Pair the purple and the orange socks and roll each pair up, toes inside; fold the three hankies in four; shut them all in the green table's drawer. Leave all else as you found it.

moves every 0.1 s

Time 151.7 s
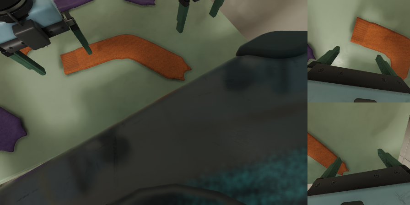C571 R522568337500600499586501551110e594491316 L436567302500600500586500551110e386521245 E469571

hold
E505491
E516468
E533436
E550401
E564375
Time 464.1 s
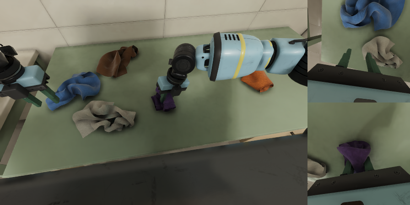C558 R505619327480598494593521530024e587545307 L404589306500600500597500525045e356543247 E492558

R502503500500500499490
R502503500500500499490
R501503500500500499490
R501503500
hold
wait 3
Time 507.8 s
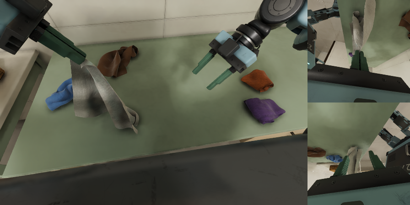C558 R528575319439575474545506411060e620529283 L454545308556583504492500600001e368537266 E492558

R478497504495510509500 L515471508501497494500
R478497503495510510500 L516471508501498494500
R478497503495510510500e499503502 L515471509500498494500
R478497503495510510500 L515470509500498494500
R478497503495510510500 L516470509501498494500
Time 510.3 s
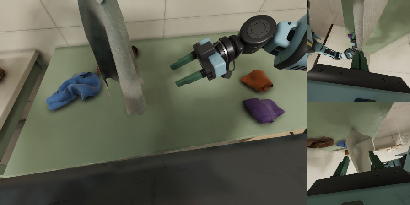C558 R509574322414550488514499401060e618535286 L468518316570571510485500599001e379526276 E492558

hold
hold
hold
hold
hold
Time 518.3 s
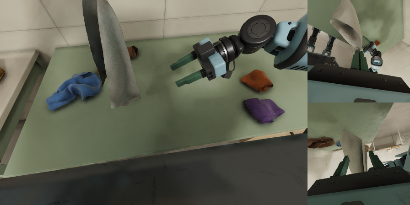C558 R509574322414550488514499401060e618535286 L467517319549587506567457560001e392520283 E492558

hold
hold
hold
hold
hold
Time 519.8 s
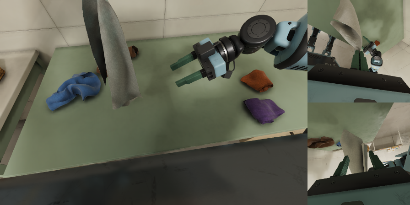C558 R509574322414550488514499401060e618535286 L467517319549587506567457560001e392520283 E492558

hold
hold
hold
hold
hold
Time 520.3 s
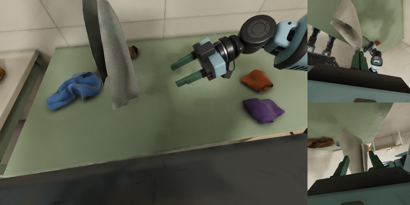C558 R509574322414550488514499401060e618535286 L467517319549587506567457560001e392520283 E492558

hold
hold
R491503497499497504497
R482507494498494508500
R478509493498493509500
R479508493498494509494e488528511
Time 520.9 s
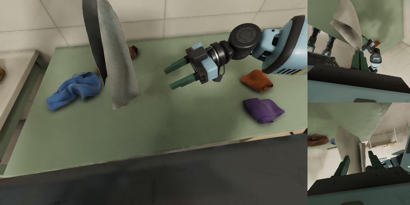C558 R504576321412544482520499402057e615540289 L467517319549587506567457560001e392520283 E492558

R480508492498494509500e488532509 Le498498499
R480509492498494510497e486533508
R480507493498493510500e484532507
R480509492497493509496e483534506
R480508493497494509500e481533505
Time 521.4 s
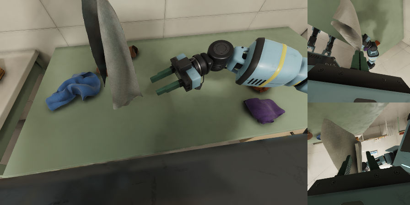C558 R492580316409526468533499405044e607557294 L467516319549587506567457560001e392519283 E492558

R482508493498494509500e482531503
R488504496499496506500e488520501
hold
hold
hold
hold
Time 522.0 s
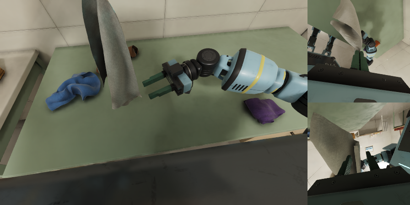C558 R486582314409517463538501407044e601566294 L467516319549587506567457560001e392519283 E492558

hold
hold
hold
R496502498
R492505497e494508501
R489506497e492511501
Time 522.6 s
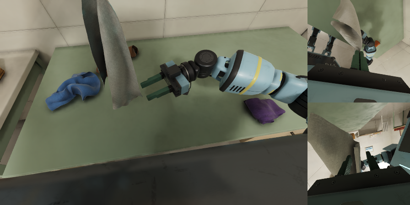C558 R484584313409517463538500408044e600567295 L467516319549587506567457561001e392519283 E492558

R489505498e492509501
R490504497e493506501
R490504497
R490505497 L500500500
R490505497
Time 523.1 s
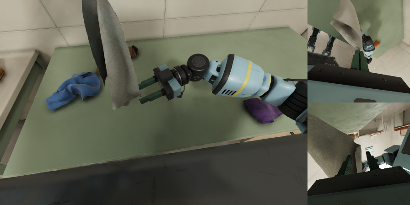C558 R479586312409517463538501408044e596571296 L467516319549587506567457560001e392519283 E492558

R490505497
R490505497
hold
R498501499
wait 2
R500499500500500500486
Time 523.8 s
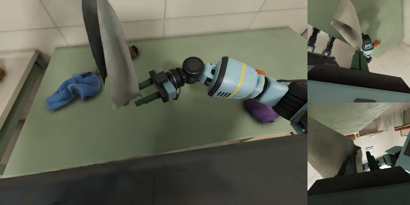C558 R475588311409517463538500407044e593572297 L467516319549587506567457560001e392519283 E492558

R500499501500500500471
hold
R500500500500500500472
R500499500
hold
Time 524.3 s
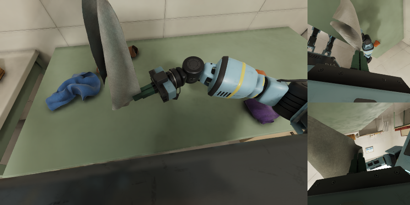C558 R475587311409517463538500407002e593572297 L467516319549587506567457560001e392519283 E492558

hold
hold
hold
hold
hold
hold
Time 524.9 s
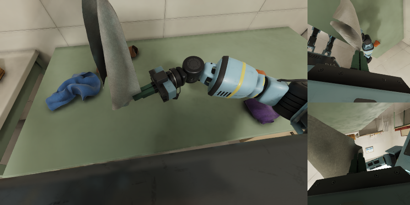C558 R475587311409517463538500407002e593572297 L467516319549587506567457560001e392519283 E492558

hold
hold
R510500500501501497500 L499502499
R519499501502502494500 L498504497500499501500
R523498502502502492500 L498505497
R522497502502501492500 L498505497499499501500
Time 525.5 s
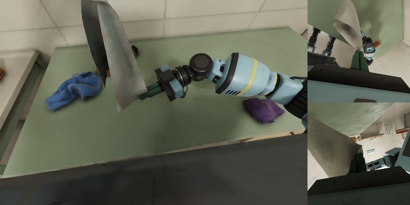C558 R482587311410525465536500407002e599567295 L466518318549587507567458561001e391520282 E492558

R521497502502501492500 L498505497499499501500
R521497502502502492500 L498505497499499502500
R520496502502502493500 L498505497
R520495502502501493500e515481495 L498505497499499501500
R520494502502501492500e513479496 L498505497499499501500
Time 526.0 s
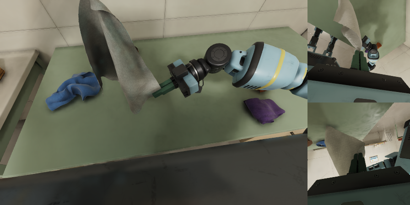C558 R493585312413538469533498406002e608558293 L465520316547588506567460563001e389521282 E492558

R519492502502502492500 L497505497499499501500
R519492502502502492500 L498505497500499501500
R518492501502502492500 L498505497500499502500
R518491502502502492500 L498505497499499502500
R517490502502502492500 L498504497499499501500
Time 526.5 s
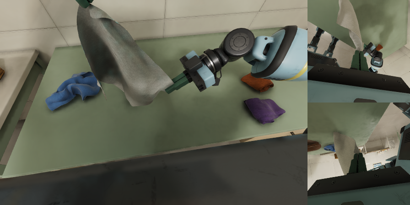C558 R503580313419552473530497405002e614548289 L464523314544590506566463565001e388522281 E492558

R516489502502502492500 L498505497499499501500
R516489502502501492500 L497505497500499501500
R516488502502501493500 L497505497500499501500
R515488502502502493500 L498505497499499501500
R514487502502502492500 L499505497499499502500
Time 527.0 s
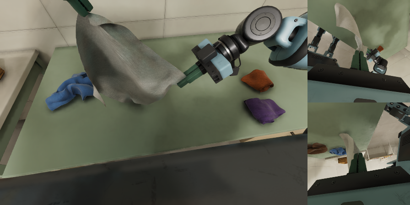C558 R512573314426563478527497404002e618541286 L463525313543590506565465567001e386523280 E492558

R513487502502502492500 L498505497499499502500
R513486502502502492500 L497505497499499501500
R512486502502502493500 L497505497499499501500
R511485502502502493500e501485498 L498505497499499501500
R511485501502502492500 L498505497499499501500
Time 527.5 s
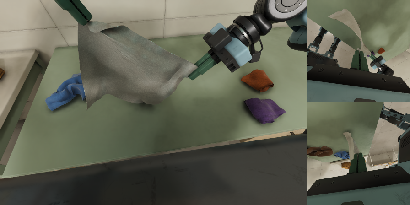C558 R518566315435574483523497403002e619535285 L462528311540591506565467569001e385524280 E492558

R510484501502502492500 L498505497500499501500
R509484501502502492500 L498505497500499502500
R509483502502502492500 L498505497499499502500
R509483502502501493500 L498505497499498501500
R507483501502501493500 L498505497499498501500
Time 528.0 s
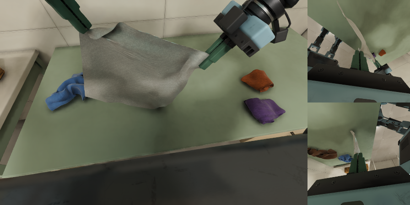C558 R523558316445582487520498402002e618528285 L461531310538592506564469570001e384525279 E492558

R506482501502502492500 L498505497
R505481501502502492500 L498505497499499501500
R503481500502502492500 L497505497499499502500
R503481500502502492500 L498505497
R503481501503502492500 L498505497500499501500
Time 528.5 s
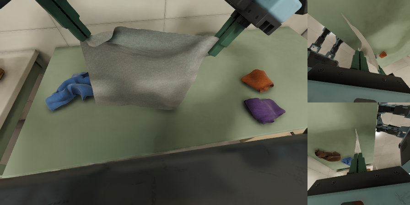C558 R526547316458590492516499401002e614520287 L460534308536593505563472572001e383525278 E492558

R502481501503502493500 L498505497499499501500
R501482500502502493500e491482502 L498504497499499501500
R501488500
L499501500
hold
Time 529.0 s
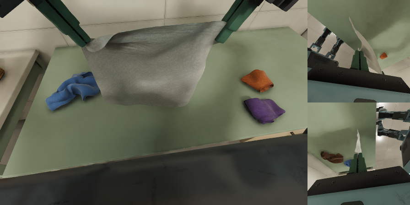C558 R526540316466594495514500401002e610514288 L459535307535594505562473573001e382526278 E492558

hold
hold
hold
L500500499500500501500
hold
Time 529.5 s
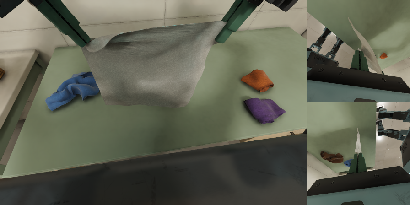C558 R526540316466594495514500401002e610514288 L459535307534594505562473573001e382526278 E492558

hold
hold
hold
R503504502501501497500 L498506501499497500500
R506508504501501495500 L496513501498495500500
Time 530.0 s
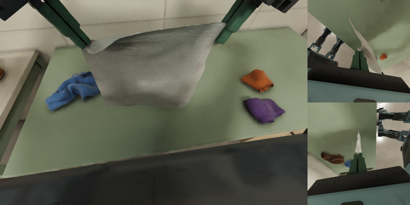C558 R527541317467594496514500401002e610514288 L459536307534594505561474574001e381526278 E492558

R506510504501500494500 L495516502498494500500
R504510505501500495500 L496514504498495500500
R502512508500500497500 L496514507
R501514512 L497515511499499501500
R499515515 L497515514
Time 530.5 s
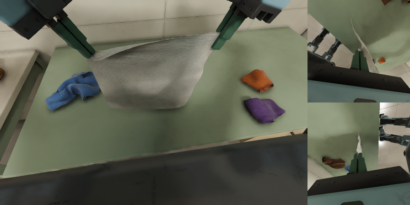C558 R528547320474597496514500401002e609515290 L457544310534594505556476579001e380531277 E492558

R499514517 L496515516
R498513516 L496513517
R498512516 L496512516
R499512516 L496512516
R499511516 L497512516
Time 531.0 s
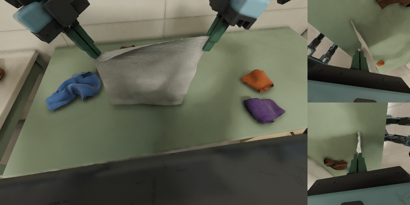C558 R527555329474597496514500401002e606519294 L456552319534594504556476579001e381535278 E492558

R499511516 L497512516
R499511516 L496512516
R498511516 L496512516
R498512516 L497512515
R499513515e495502504 L497513515
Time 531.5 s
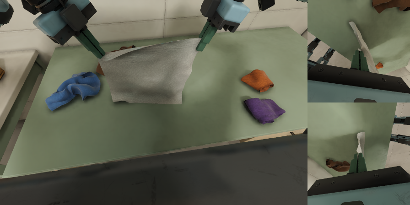C558 R526560337474597496514500401002e603522297 L455558326534594504556476579001e383538279 E492558

R499513515 L497513515
R499512515 L497513515500499500500
R499513515 L496513515
R498513515 L496513515
R498513515 L497514515
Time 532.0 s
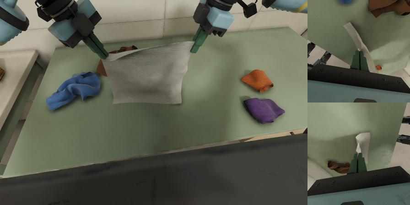C558 R525568344475597496514500401002e599524300 L453565334534594505555476580001e385542281 E492558

R499513516 L497514515e504502503
R499513516 L497514515
R499514516 L496513515
R499513516 L496513516
R498514516 L496514516
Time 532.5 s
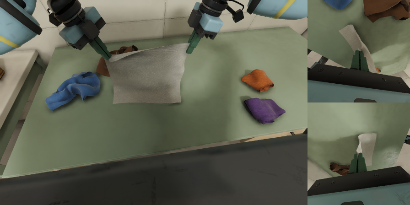C558 R524574352475597497514500401002e595527303 L452572342534594504556476580001e387544283 E492558

R499514516 L497514515
R499512515 L497513514
R499511513e492503504 L497511514
R499510512e493502503 L497510513
R499509512e493503503 L497510511
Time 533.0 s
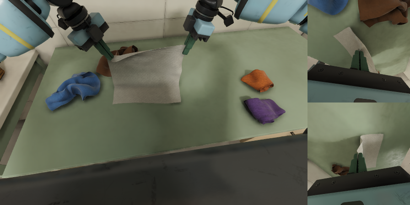C558 R523581359475597497514500401002e590530306 L451578349534594504556476580001e391546285 E492558

R499508511e492504504 L497509510
R499507511e491503504 L497508511
R500507510 L498507510
R500507509 L498506508
L498505505
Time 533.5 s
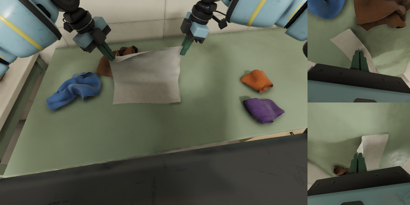C558 R522586365475597497514500401002e585533308 L450584355534594504556476580001e395547286 E492558

hold
R501499501
hold
hold
hold
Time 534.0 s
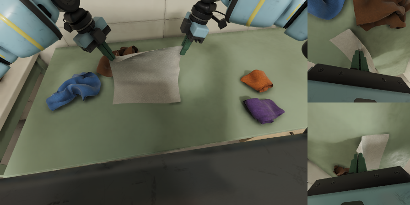C558 R522586365475597497514501401002e585533308 L450584355534594505556476580001e395547287 E492558

hold
hold
hold
hold
hold
hold
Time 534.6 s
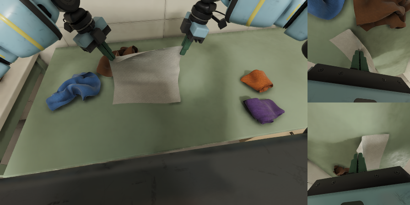C558 R522586365475597497514501401002e585533308 L450584355534594505556476580001e395547287 E492558

R498503494503502500500 L497504498505501503500
R495506488507505499500 L496509495510503504500
R494507485510506499500 L496511493512503504500
R495507485510505499500 L496510493512503505500
R496509485509505499500 L497511493512503505500
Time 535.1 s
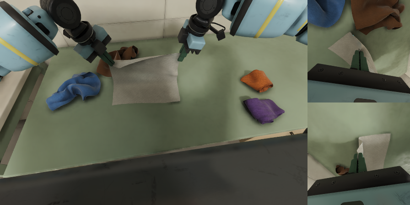C558 R519590359477597512506514401002e592533305 L449588352527594521561467572001e388550282 E492558

R498510486509505499500 L498511493511503504500
R499510486510503500500 L499512492507502501500
R499510486510501501500e515499492 L500512491504501499500
R501511487510500501500 L500512490502500498500e489507491
R501511488510500500500 L500512489502500498500e489506490
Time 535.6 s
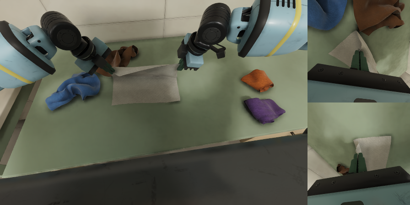C558 R519594352478593529503530405002e599532301 L448594348527592529563460567001e381554276 E492558

R500511487510500500500 L500512489503500498500e490507490
R501513487510500500500 L500514489502500498500
R500512487510500501500 L500513490502500498500
R500512488509500501500e509529494 L500511490502500498500
R500512488509500501500e509550491 L500512489502500498500
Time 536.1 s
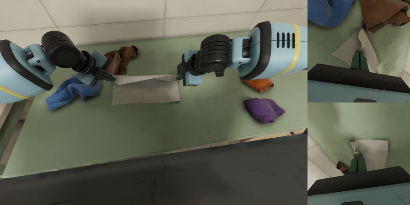C558 R519601344477586546503547412002e604539298 L448601342531589534561454565001e376559271 E492558

R501513488510500501500e509556487 L500513489502500498500
R501512488511500501500e507552484 L500513489502500498500
R501511489511501500500e504542485 L500512490502500498500
R501511490510501500500e503535485 L500512491502500498500
R500511491509500501500e501529486 L500512491502500497500
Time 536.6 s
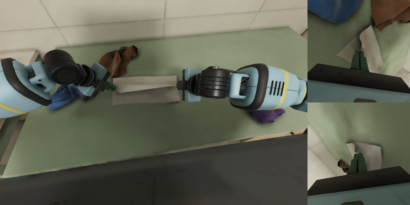C558 R519608338477576561502563422002e607564291 L449608336534586537559450563001e372563266 E492558

R500510492508500501500e502525486 L500510492503500497500
R500510493508500500500e501524486 L501510492503500498500
R500509494508500500500e501522486 L500509494502500498500
R501509494508500500500e501520486 L500510494502500498500
R500505496506500500500e501513491 L500506496
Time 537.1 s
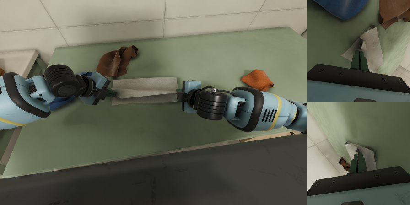C558 R520613334477567571502573432002e608576283 L449613332538583541557445561001e370566260 E492558

R500502498 L500503498
hold
hold
hold
R500502499 L500502498
R500504497499500500500e499507495 L500503495500500499500
